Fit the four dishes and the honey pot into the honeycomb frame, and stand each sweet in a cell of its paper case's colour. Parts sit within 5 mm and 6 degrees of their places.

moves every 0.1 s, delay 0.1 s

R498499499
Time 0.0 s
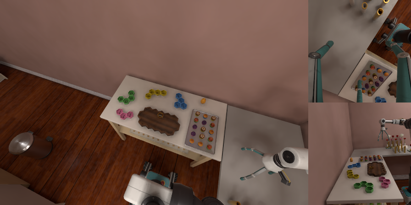C558 R637710274500600500406500535175t500404700i583548700m417548700e634646185

B501502504
B502507515
R498498501 B504514529
B506522543
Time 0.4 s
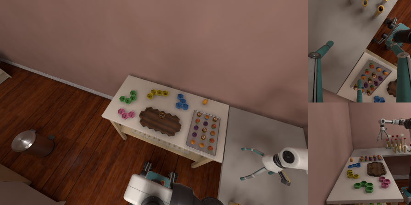C558 R636710274500600500406500535175t500404700i583548700m417548700e632646184

B508528555
B509533564
B510535570
B510536572
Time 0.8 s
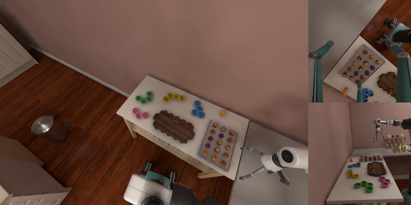C558 R635710275500600500406500535175t500404700i583548700m417548700e632646182

B510535572
B509533569
B508529562
B507525552
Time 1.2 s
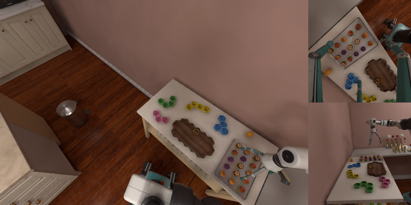C559 R637709273500600500406500535175t500404700i583548700m417548700e634646181

B506519540
B504513526
B502506512
hold
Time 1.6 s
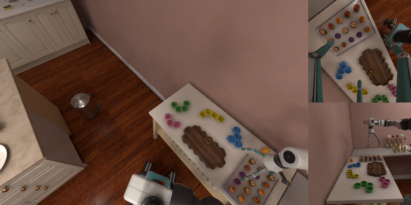C559 R639709273500600500406500535175t500404700i583548700m417548700e636646183

hold
hold
hold
hold
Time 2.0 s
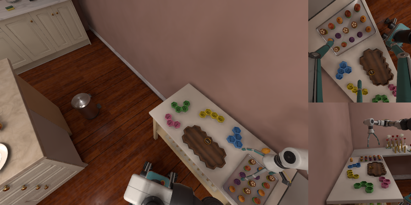C558 R638710273500600500406500535175t500404700i583548700m417548700e634645185

hold
hold
hold
hold
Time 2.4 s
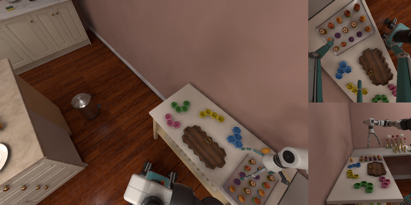C558 R637709274500600500406500535175t500404700i583548700m417548700e634646185

R501502504500501500500t500502500i498499500m502499500
R503507509500502500500t500508500i493496500m507496500
R508515520500504500500t500512500i490494500m510494500
R513523529500505500500t500511500i490494500m510494500
R518530538500507500500t500511500i491495500m509495500
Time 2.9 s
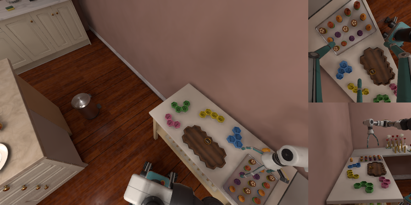C558 R640713278500600500407500538159t500414700i574543700m426543700e637649191

R521535544500508499500t500511500i490495500m510495500
R522537547500509499500t500511500i491495500m509495500
R522538548500509499500t500511500i491495500m509495500
R522539548501509499500t500511500i491494500m509494500
